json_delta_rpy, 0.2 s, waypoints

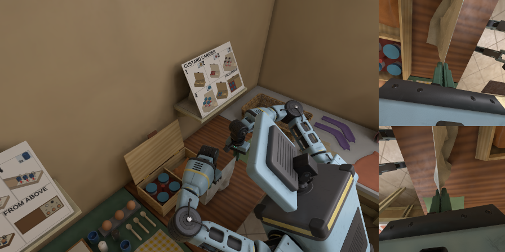R 463 -123 195, -6 -8 -100, 99 12 -7, 2. L 464 116 197, -6 0 -100, -100 -1 6, 2. Base. Camera 82 678 1141, 51 -57 -65, -74 -67 0

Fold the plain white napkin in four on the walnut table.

{"right": {"position": {"x": -11.3, "y": 0.6, "z": -12.0}, "rotation": {"roll": 0.0, "pitch": 0.1, "yaw": 0.0}, "grip": 0.00}, "left": {"position": {"x": -10.6, "y": -0.1, "z": -12.0}, "rotation": {"roll": 0.0, "pitch": 0.1, "yaw": 0.0}, "grip": 0.00}, "base": {"forward": -0.2, "left": -0.1, "turn_left": 0.0}}
